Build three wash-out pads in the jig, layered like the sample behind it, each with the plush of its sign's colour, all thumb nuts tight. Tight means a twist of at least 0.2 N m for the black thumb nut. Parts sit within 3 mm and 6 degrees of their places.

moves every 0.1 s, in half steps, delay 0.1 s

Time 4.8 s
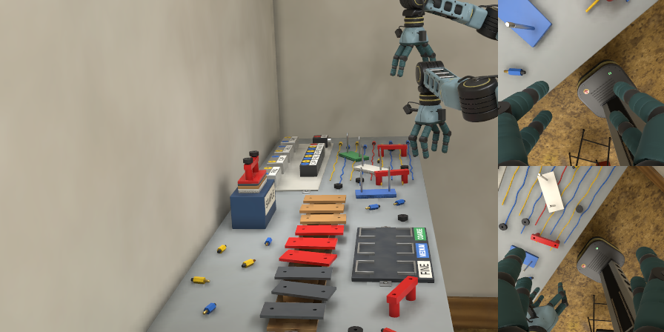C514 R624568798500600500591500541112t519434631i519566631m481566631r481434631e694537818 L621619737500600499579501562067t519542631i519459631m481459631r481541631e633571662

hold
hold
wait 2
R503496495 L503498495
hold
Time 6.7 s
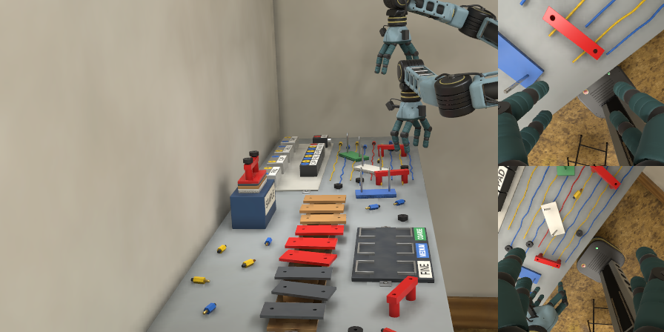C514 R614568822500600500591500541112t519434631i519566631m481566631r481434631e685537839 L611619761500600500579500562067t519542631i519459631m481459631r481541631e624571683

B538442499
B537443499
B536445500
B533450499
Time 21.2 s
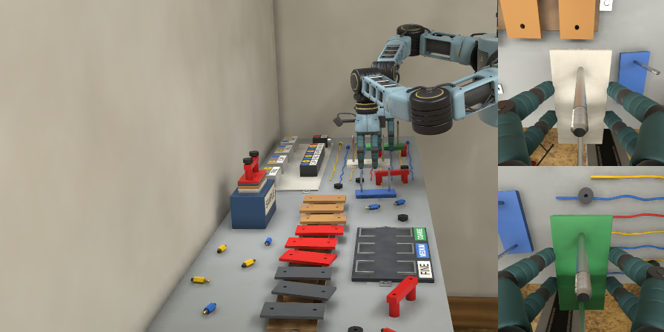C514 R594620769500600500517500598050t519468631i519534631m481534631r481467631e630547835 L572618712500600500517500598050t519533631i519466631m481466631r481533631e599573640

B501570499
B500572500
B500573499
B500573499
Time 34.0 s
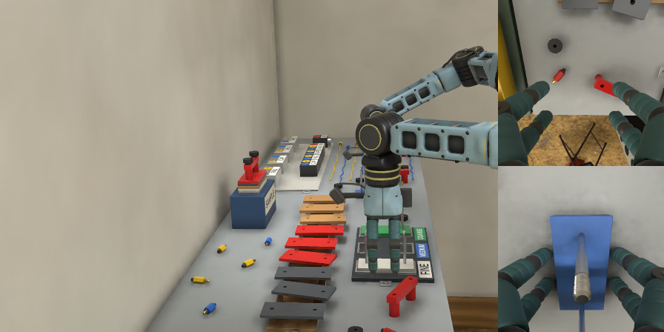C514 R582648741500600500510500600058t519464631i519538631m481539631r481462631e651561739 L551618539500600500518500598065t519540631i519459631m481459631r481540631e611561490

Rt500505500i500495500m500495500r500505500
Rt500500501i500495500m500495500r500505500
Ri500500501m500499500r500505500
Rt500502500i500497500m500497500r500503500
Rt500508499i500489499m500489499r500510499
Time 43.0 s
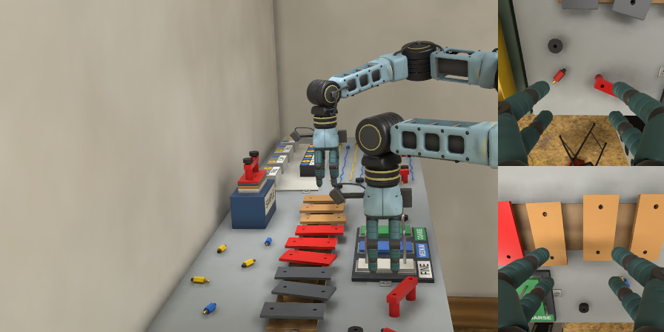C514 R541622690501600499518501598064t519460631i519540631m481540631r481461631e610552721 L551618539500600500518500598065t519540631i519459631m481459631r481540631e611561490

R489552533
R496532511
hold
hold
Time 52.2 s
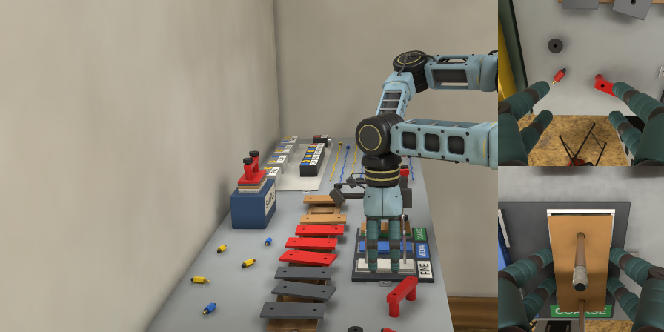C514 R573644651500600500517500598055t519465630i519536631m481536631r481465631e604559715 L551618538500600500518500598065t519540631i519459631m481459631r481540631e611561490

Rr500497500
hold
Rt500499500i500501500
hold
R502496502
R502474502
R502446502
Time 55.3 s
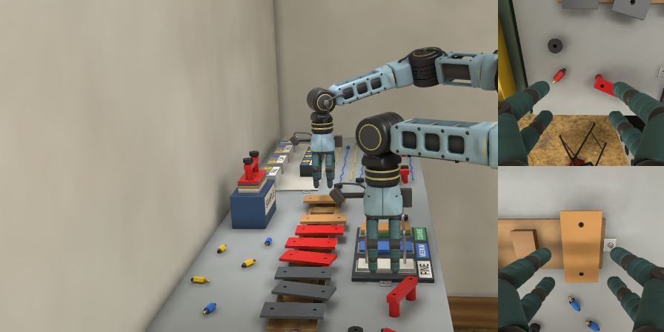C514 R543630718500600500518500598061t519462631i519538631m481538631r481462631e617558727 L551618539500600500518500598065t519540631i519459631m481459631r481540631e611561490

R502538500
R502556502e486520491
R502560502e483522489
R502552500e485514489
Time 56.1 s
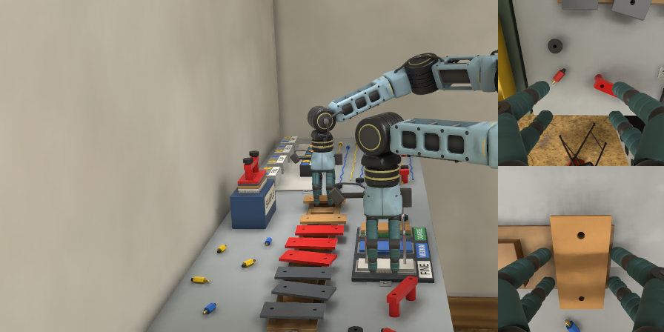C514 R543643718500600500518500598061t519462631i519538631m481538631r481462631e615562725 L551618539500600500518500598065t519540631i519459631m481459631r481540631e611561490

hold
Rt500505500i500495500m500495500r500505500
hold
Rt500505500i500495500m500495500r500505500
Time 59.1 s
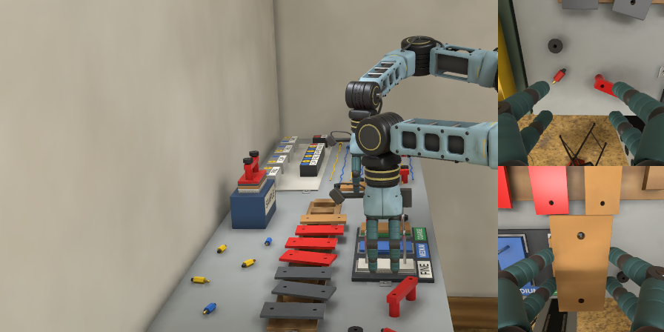C514 R563619658499600501518499598050t519467631i519534631m481533631r481467631e609549719 L551618539500600500518500598065t519540631i519459631m481459631r481540631e611561490

R542500387
R535500411
R522500448
R512500477
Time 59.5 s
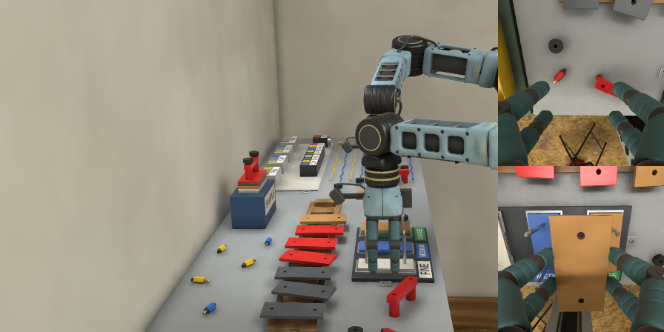C514 R569619639500600501518499598050t519467631i519534631m481533631r481467631e601547708 L551618538500600500518500598065t519540631i519459631m481459631r481540631e611561490

hold
hold
R502498502498500500500
R502498498
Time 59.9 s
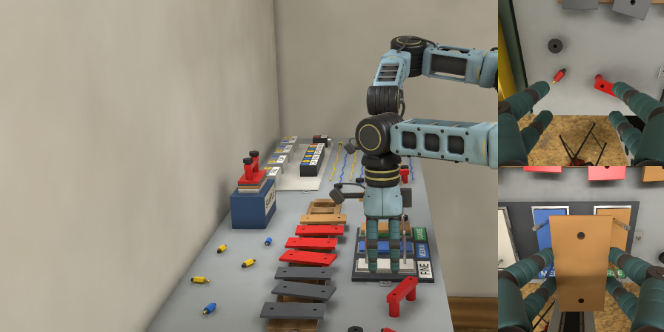C514 R570619637500600500518500598050t519467631i519534631m481533631r481467631e599548706 L551618539500600500518500598065t519540631i519459631m481459631r481540631e611561490

R497500474
R491502449
R490506431
R490510431500498500500
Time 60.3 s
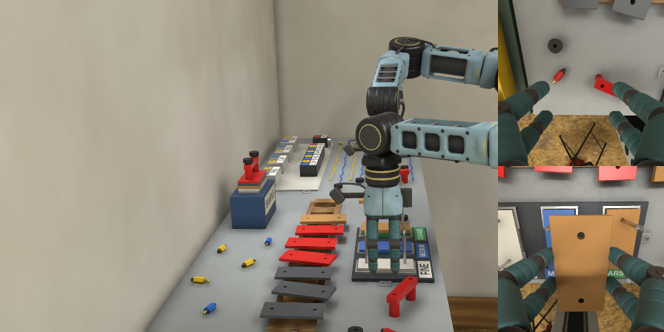C514 R569620632500600500518500598050t519467631i519534631m481533631r481467631e597548703 L551618539500600500518500598065t519540631i519459631m481459631r481540631e611561490

R494514450
R499516476
R503518495
R503518504
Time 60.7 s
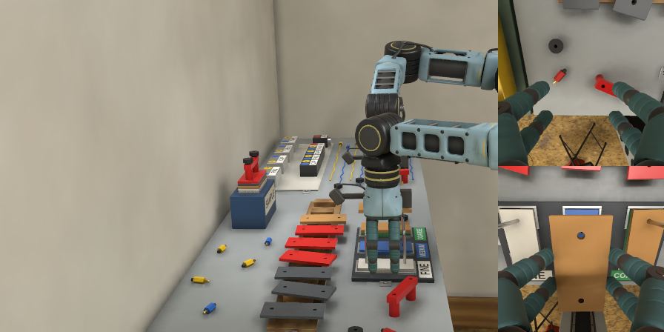C514 R568622624500600500517500599050t519467631i519534631m481533631r481467631e593550694 L551618538500600500518500598065t519540631i519459631m481459631r481540631e611561490

R503518504
R502518502
hold
hold
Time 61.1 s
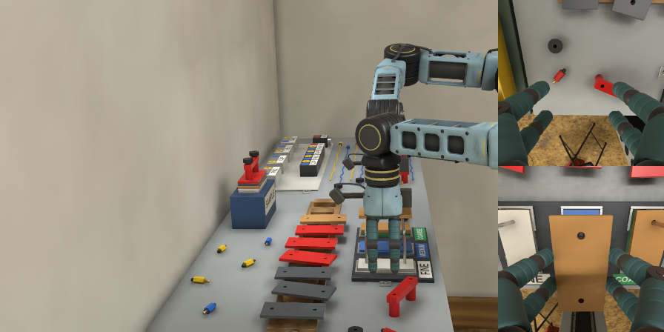C514 R568625624500600500517500599050t519467631i519534631m481533631r481467631e593551694 L551618538500600500518500598065t519540631i519459631m481459631r481540631e611561490

R502500502
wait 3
R502504502
R502508502
R502512502
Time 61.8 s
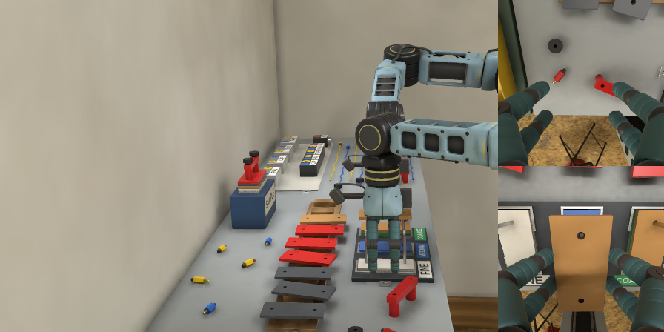C514 R568626624500600500517500599050t519467631i519534631m481533631r481467631e593552694 L551618538500600500518500598065t519540631i519459631m481459631r481540631e611561490

R502512502
R502510502
hold
hold
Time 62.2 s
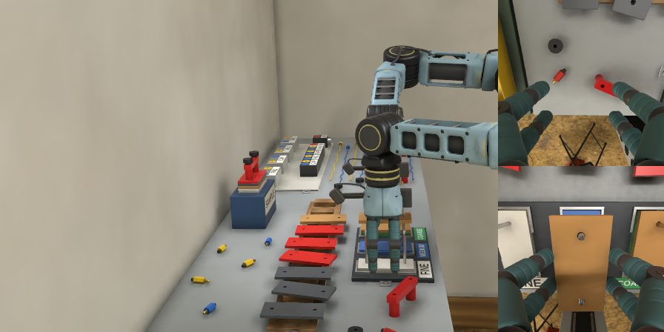C514 R567628624500600500517500599050t519467631i519534631m481533631r481467631e593553694 L551618538500600500518500598065t519540631i519459631m481459631r481540631e611561490

hold
hold
hold
R503498504
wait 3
R504524501
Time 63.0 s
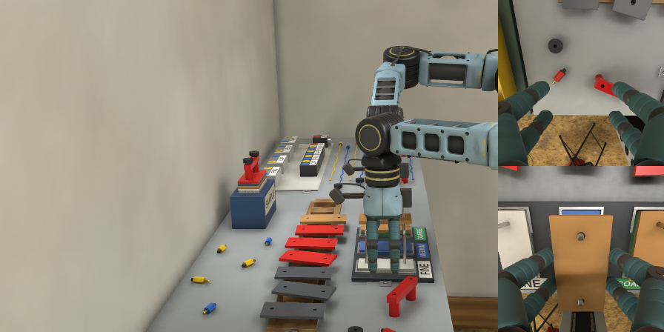C514 R568628624500600500517500599050t519467631i519534631m481533631r481467631e593553694 L551618538500600500518500598065t519540631i519459631m481459631r481540631e611561490

R504548501
R502568502e493530485
R502568502e493530487
R501556504e494526489
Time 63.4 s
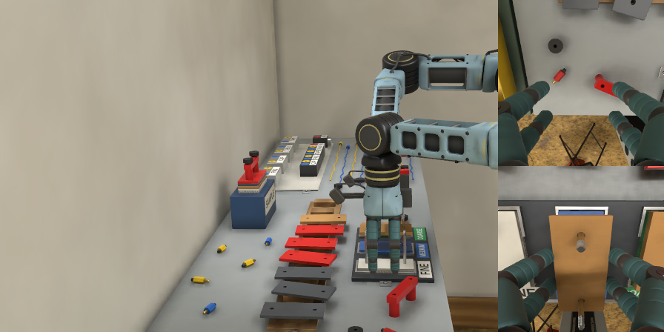C514 R568637624500600500517500599050t519467631i519534631m481533631r481467631e592556693 L551618538500600500518500598065t519540631i519459631m481459631r481540631e611561490

R504542501e496518493
R502522502e499512494
hold
hold
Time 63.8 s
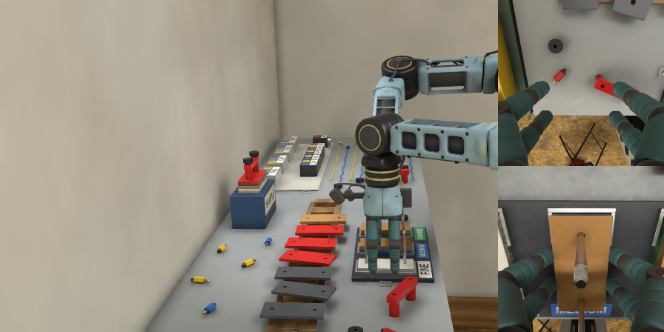C514 R568643624500600500517500599050t519467631i519534631m481533631r481467631e591559691 L551618538500600500518500598065t519540631i519459631m481459631r481540631e611561490

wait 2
Rt500506499i500490498m500490498r500510498
Rt500501500i500501500m500501500r500501500
Rt500498500i500502500m500502500r500498500
Rt500496500i500504500m500504500r500496500
Rt500496500i500504500m500504500r500496500
Ri500503500m500503500
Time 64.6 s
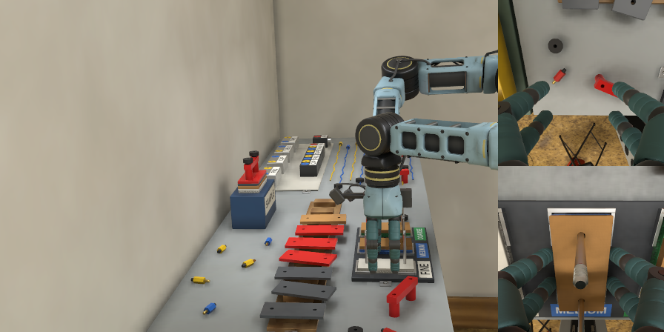C514 R568644624500600500517500599056t519464631i519537631m481536631r481464631e591560691 L551618538500600500518500598065t519540631i519459631m481459631r481540631e611561490

Rt500498500
hold
Rr500499500
hold
R502484502
R502458502
R501424504
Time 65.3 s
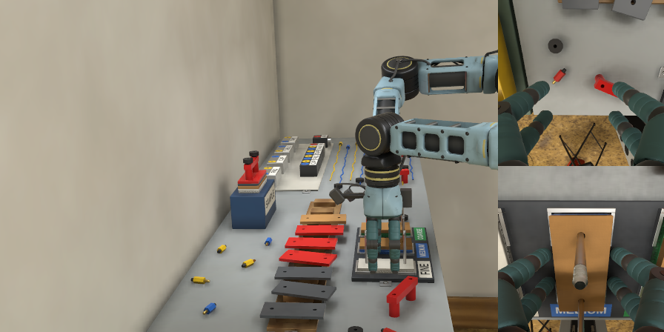C514 R568643624500600500517500599061t519462631i519539631m481539631r481462631e592559691 L551618538500600500518500598065t519540631i519459631m481459631r481540631e611561490

R501394504
R490390522
R472406551
R454438581
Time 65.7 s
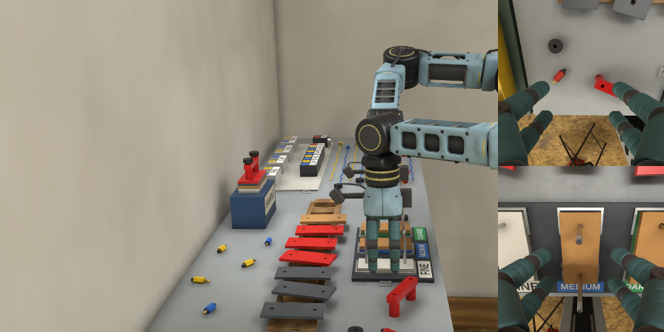C514 R567628625500600500517500599061t519462631i519539631m481539631r481462631e593552695 L551618538500600500518500598065t519540631i519459631m481459631r481540631e611561490

R440468604500498500500
R434488614
R433498618
R434502616502498500500
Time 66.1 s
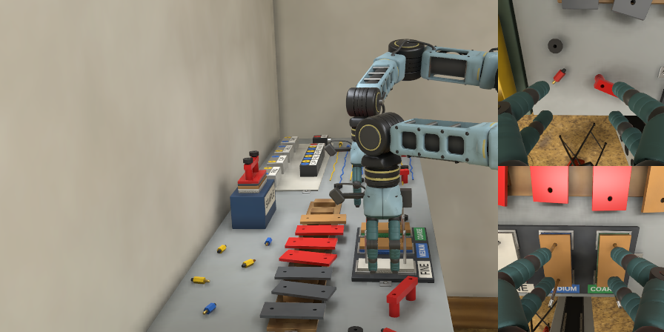C514 R558620641500600499516501599061t519462631i519539631m481539631r481462631e598550705 L551618539500600500518500598065t519540631i519459631m481459631r481540631e611561490

R434506616
R434514614
R435526612500498502500
R446540595
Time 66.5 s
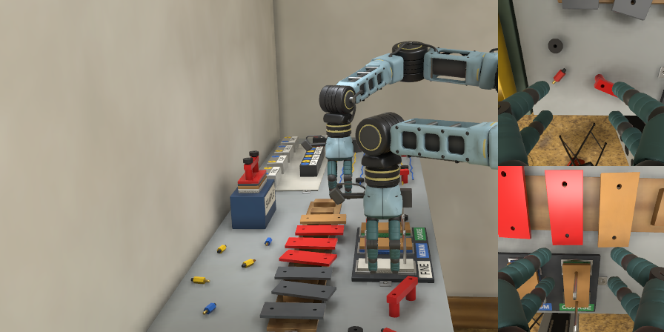C514 R546621661500600499515501599061t519462631i519539631m481539631r481462631e602552711 L551618538500600500518500598065t519540631i519459631m481459631r481540631e611561490

R461550569
R480546539502498502500
R493530516e494510493
Re494498493
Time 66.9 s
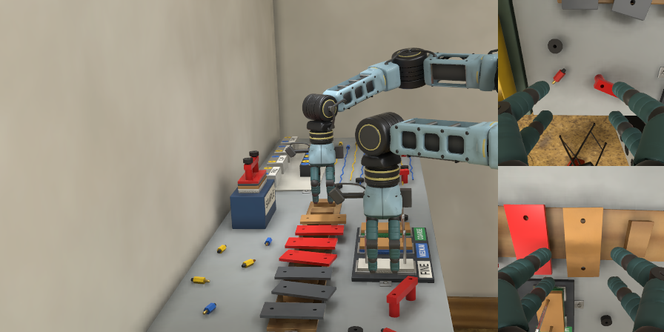C514 R538628674500600499514501599061t519462631i519539631m481539631r481462631e602557712 L551618539500600500518500598065t519540631i519459631m481459631r481540631e611561490

hold
hold
hold
R502518502
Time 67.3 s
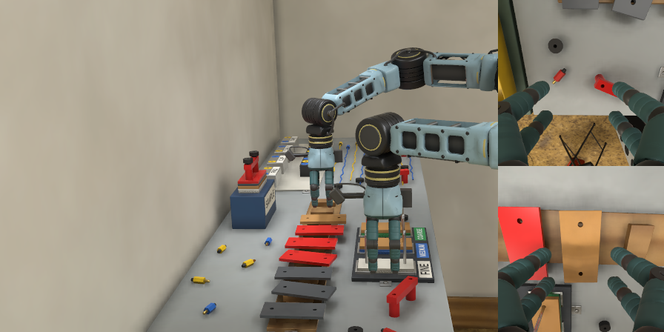C514 R537630674500600500514500599061t519462631i519539631m481539631r481462631e602556712 L551618538500600500518500598065t519540631i519459631m481459631r481540631e611561490

R502538502
R502556500
R502560500
R500552500
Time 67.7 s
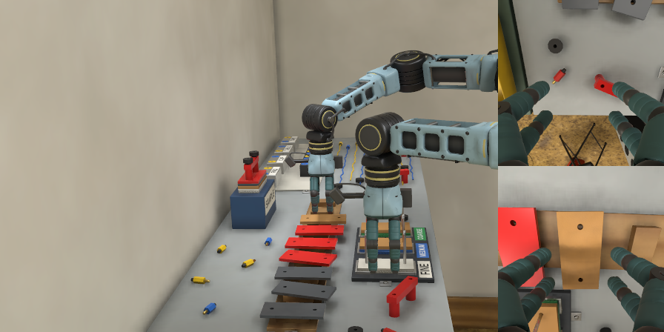C514 R537635674500600500514500599061t519462631i519539631m481539631r481462631e601559711 L551618538500600500518500598065t519540631i519459631m481459631r481540631e611561490

R502540502
R502522502
hold
hold
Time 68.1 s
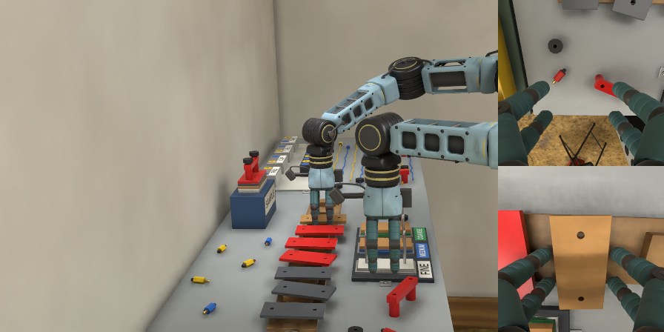C514 R537643674500600500514500599061t519462631i519539631m481539631r481462631e601562710 L551618538500600500518500598065t519540631i519459631m481459631r481540631e611561490

hold
Rt500505500i500495500m500495500r500505500
hold
Rt500505500i500495500m500495500r500505500
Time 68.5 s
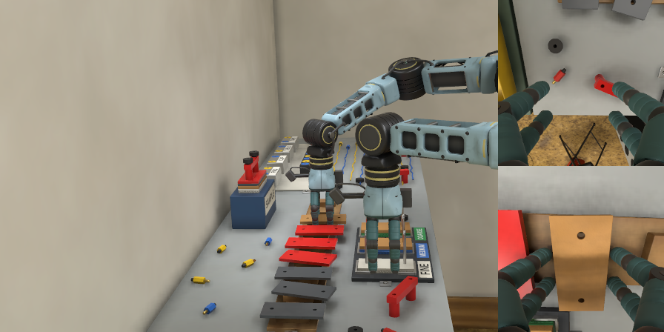C514 R537643674500600500514500599058t519464631i519537631m481537631r481463631e601563710 L551618538500600500518500598065t519540631i519459631m481459631r481540631e611561490

Rt500505500i500495500m500495500r500505500
Rt500502500i500496500m500496500r500504500
Rt500507499i500488498m500488498r500511498
Rt500512498i500480496m500481496r500519496
Rt500514497i500478495m500479495r500521495
Rt500513498i500479496
Rm500480496r500520496
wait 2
R502494502
R504470499
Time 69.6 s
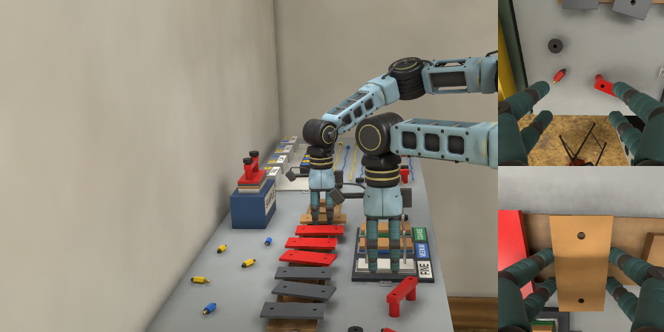C514 R537643674500600500514500599050t519467630i519534631m481534631r481467631e601563710 L551618538500600500518500598065t519540631i519459631m481459631r481540631e611561490

R507442492
R514412477
R522398457500502500500
R532404430
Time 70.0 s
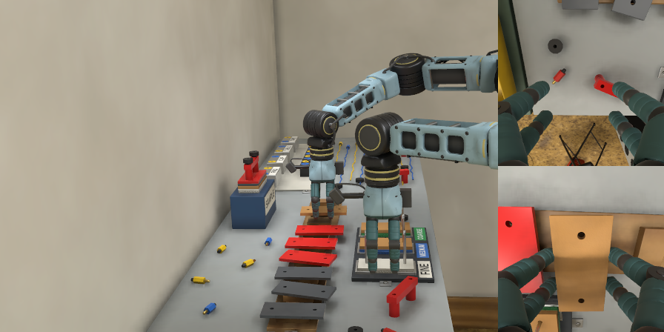C514 R538635673500600500514500599050t519467630i519534631m481534631r481467631e601559711 L551618539500600500518500598065t519540631i519459631m481459631r481540631e611561490

R542422409
R549448392500502498500
R555468382e477478460
R556484378498502498500e473480450
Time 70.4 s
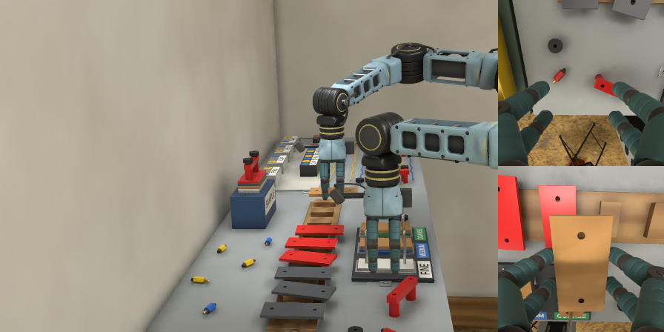C514 R544621659499600501515500599050t519467630i519534631m481534631r481467631e601552709 L551618538500600500518500598065t519540631i519459631m481459631r481540631e611561490

R558494377e469488441
R558498377498502500500
R558498377
R557500380498502500500
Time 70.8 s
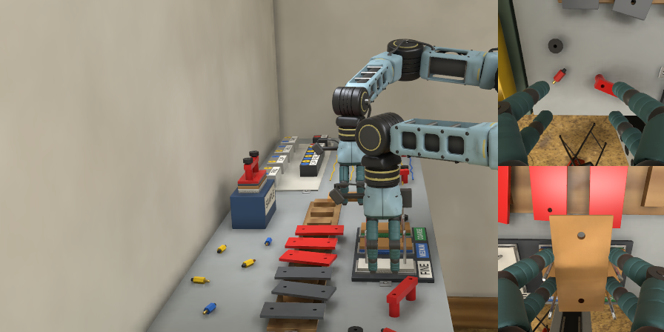C514 R553619637500600500516500599050t519467630i519534631m481534631r481467631e596549700 L551618538500600500518500598065t519540631i519459631m481459631r481540631e611561490

R555500382
R548500398500502500500
R539498420
R525498454
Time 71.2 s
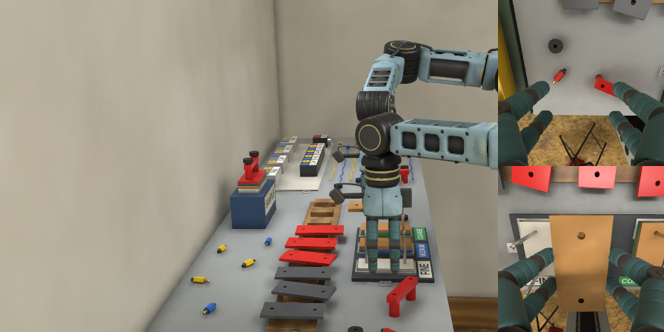C514 R562619617499600500517500599050t519467630i519534631m481534631r481467631e591549686 L551618538500600500518500598065t519540631i519459631m481459631r481540631e611561490

R512498481
hold
R502500502498500498500
hold
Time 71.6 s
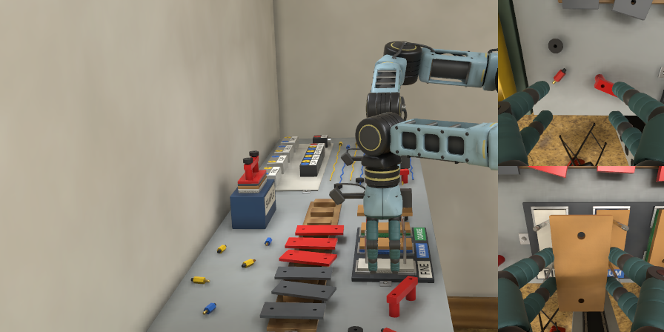C514 R565619611499600501518499598050t519467630i519534631m481534631r481467631e590549682 L551618538500600500518500598065t519540631i519459631m481459631r481540631e611561490

hold
R497500474
R493500448
R489504429
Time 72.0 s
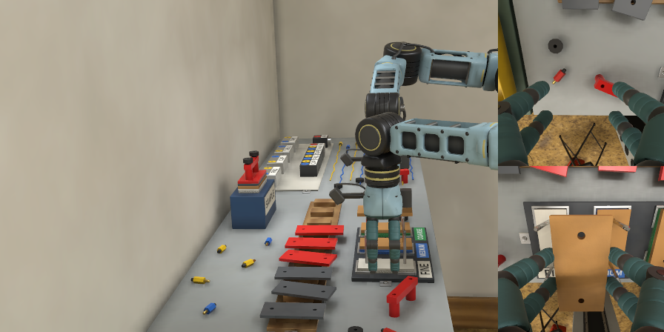C514 R565619610500600500518500598050t519467630i519534631m481534631r481467631e590549681 L551618538500600500518500598065t519540631i519459631m481459631r481540631e611561490

R491510428
R494514452
R497518478498500502500
R501518496
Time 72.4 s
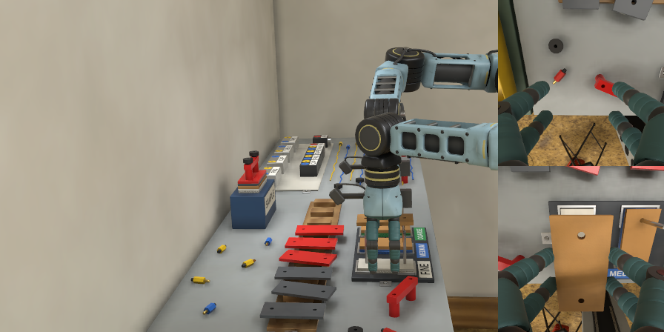C514 R563621598501600500517500598050t519467630i519534631m481534631r481467631e589552669 L551618538500600500518500598065t519540631i519459631m481459631r481540631e611561490

R502518502
R502518502
R502518502
R502512502
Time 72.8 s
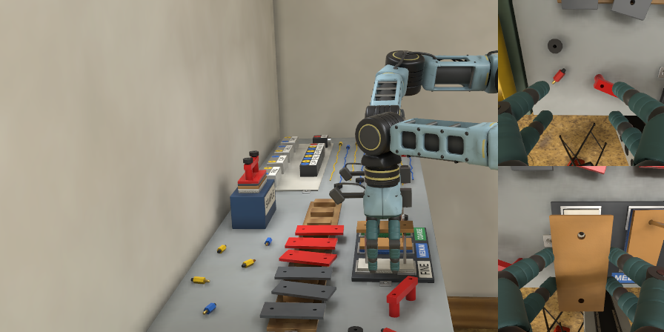C514 R563624597500600500518500598050t519467630i519534631m481534631r481467631e589554668 L551618539500600500518500598065t519540631i519459631m481459631r481540631e611561490

hold
hold
hold
R502502502
R504504501
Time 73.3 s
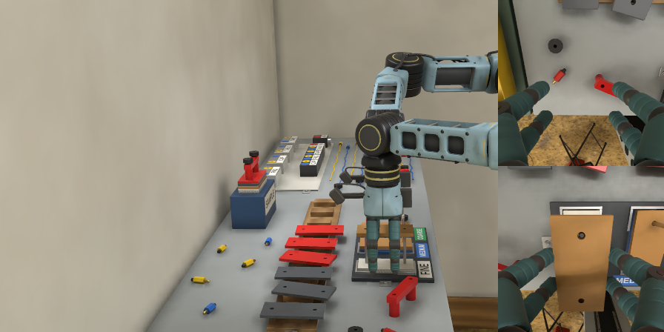C514 R563626597500600500518500598050t519467630i519534631m481534631r481467631e589554668 L551618538500600500518500598065t519540631i519459631m481459631r481540631e611561490

R504508501
R504508501
R502510502
R502508502
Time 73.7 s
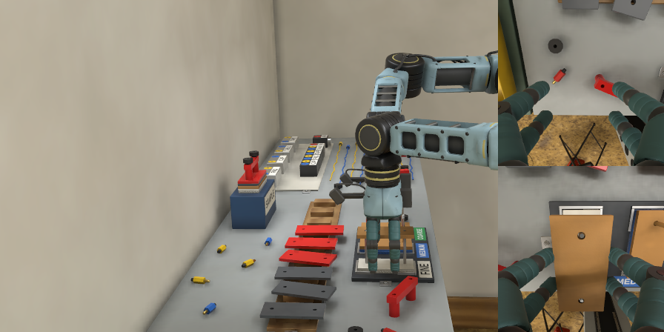C514 R563627597500600500518500598050t519467630i519534631m481534631r481467631e589555668 L551618538500600500518500598065t519540631i519459631m481459631r481540631e611561490

hold
hold
hold
R503500504
R503498504
